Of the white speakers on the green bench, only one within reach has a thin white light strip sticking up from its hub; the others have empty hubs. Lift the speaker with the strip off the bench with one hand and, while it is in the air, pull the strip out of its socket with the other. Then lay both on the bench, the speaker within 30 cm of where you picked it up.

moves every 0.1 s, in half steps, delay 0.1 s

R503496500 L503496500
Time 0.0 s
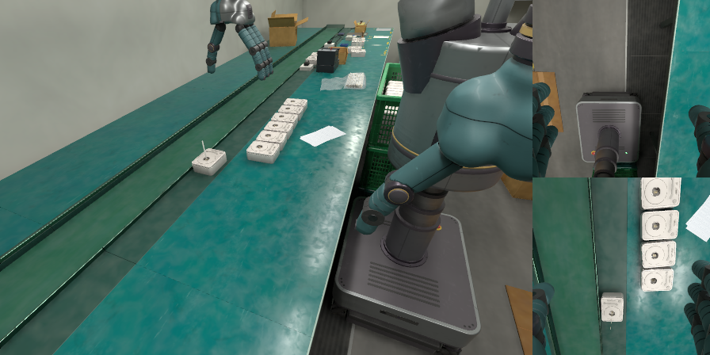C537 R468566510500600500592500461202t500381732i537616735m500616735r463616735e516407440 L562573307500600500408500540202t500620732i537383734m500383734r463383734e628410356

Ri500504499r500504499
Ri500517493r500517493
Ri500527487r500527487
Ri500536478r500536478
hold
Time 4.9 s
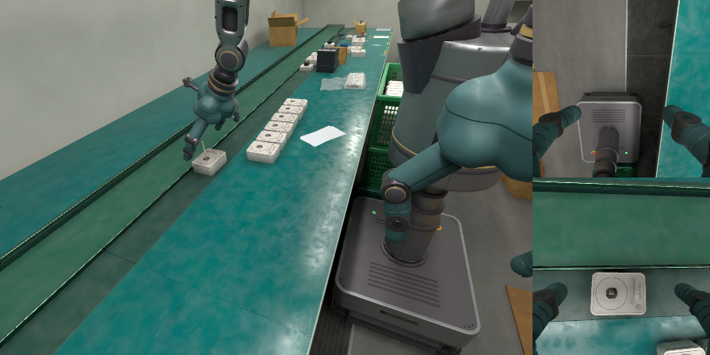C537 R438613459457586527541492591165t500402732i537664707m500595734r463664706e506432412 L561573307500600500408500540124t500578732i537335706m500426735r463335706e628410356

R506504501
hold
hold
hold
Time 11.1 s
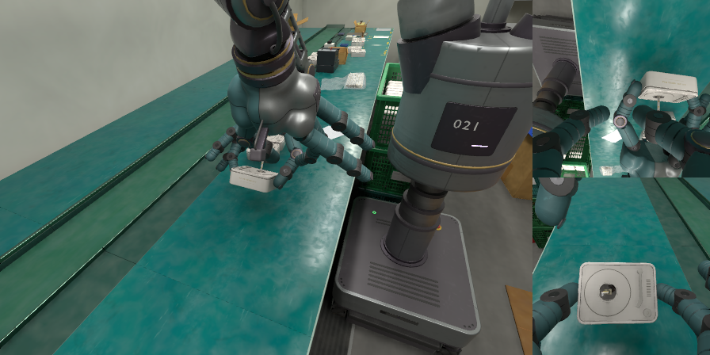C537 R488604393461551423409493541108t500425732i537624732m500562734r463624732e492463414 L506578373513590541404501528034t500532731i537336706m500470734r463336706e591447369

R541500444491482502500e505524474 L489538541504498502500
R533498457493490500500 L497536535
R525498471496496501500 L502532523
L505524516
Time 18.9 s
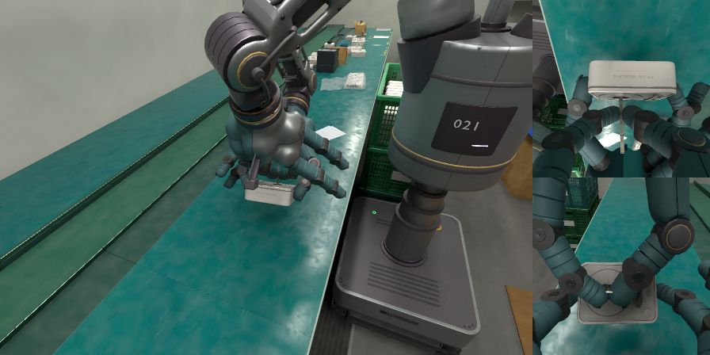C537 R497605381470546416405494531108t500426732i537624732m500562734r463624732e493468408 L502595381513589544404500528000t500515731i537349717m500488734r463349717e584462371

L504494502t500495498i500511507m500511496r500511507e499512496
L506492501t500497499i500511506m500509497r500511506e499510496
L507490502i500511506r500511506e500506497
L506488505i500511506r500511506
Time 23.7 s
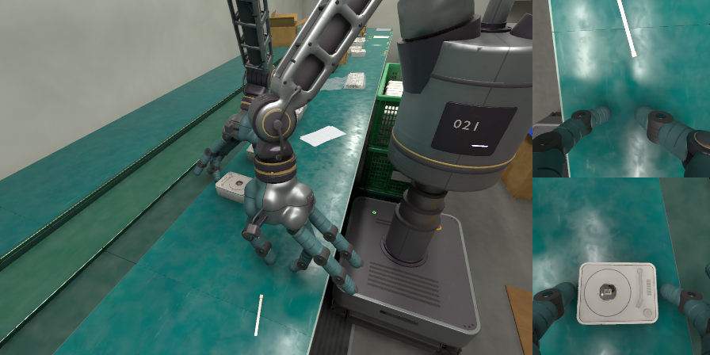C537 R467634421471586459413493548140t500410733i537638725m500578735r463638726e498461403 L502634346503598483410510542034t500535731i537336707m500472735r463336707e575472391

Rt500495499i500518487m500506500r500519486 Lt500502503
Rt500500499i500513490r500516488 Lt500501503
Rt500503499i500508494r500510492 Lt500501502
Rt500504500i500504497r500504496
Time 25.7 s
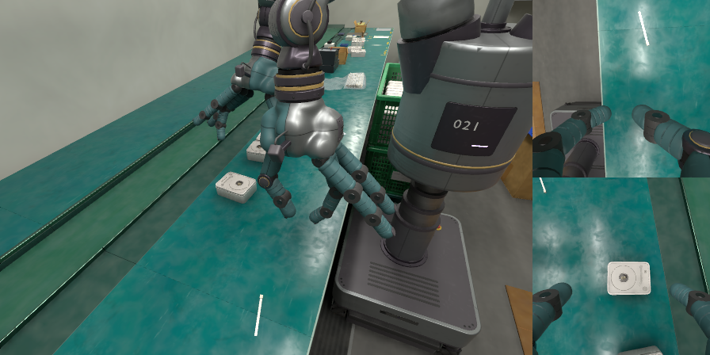C537 R479596425470587459413493549150t500409732i537662708m500588734r463664706e514420413 L514598350503598483410510542030t500531732i537336707m500472735r463336707e587435396

hold
L503494500
R503496500 L503494500
hold
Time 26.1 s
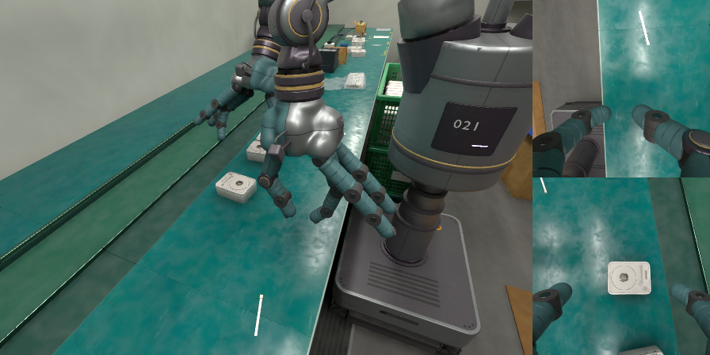C537 R479596425470586459413493549150t500409732i537662708m500588734r463664706e514420413 L514597350503598483410510542030t500531732i537336707m500472735r463336707e587435396

hold
R504496502
hold
hold
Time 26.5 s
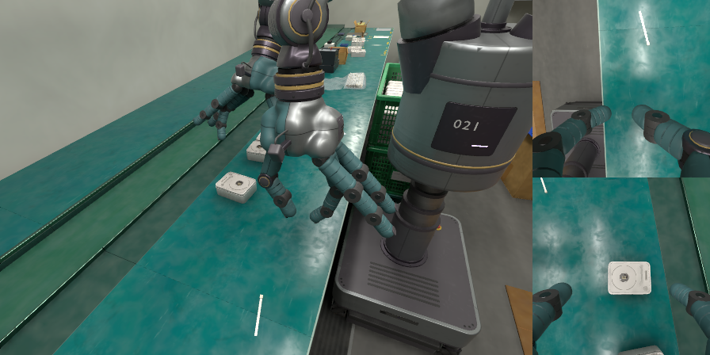C537 R479596425471587459413493549150t500409732i537662708m500588734r463664706e514420413 L514597350503598483410510542030t500531732i537336707m500472735r463336707e587435396

R503496500
hold
hold
hold
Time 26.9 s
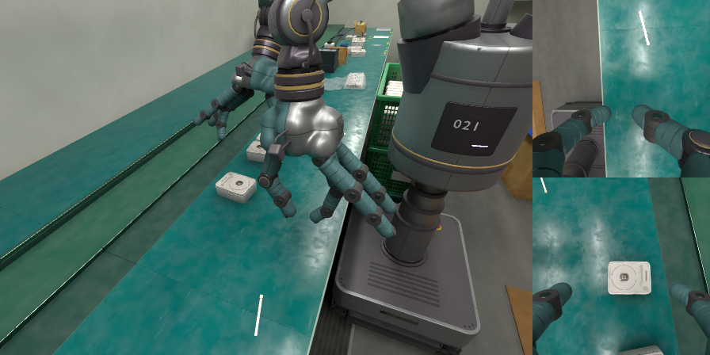C537 R479596425471586459413493549150t500409732i537662708m500588734r463664706e514420413 L514597350503598483410510542030t500531732i537336707m500472735r463336707e587435396

done
